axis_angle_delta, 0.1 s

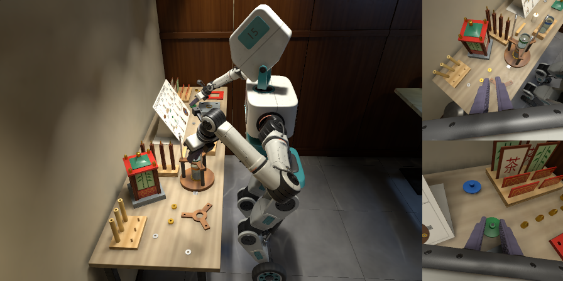R 508 -770 29, 61 -35 -71, -50 -87 0, 32. L 361 349 368, 35 -36 -86, -71 -70 0, 15. Base. Camera 215 1249 1060, 7 -83 -56, -100 -6 -3

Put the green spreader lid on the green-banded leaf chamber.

right position: 0.0 0.0 0.0; gripper: 0.0
base: 0.0 0.0 0.0
